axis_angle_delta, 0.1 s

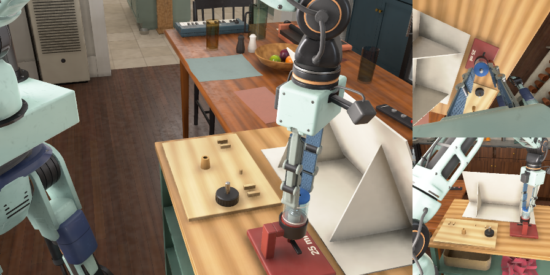R 624 123 157, 0 0 -100, -13 -99 0, 40. Base. Camera 770 -431 566, -43 75 -50, 87 50 1

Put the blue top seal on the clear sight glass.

position: 0.0 0.0 -0.1; gripper: 5.6
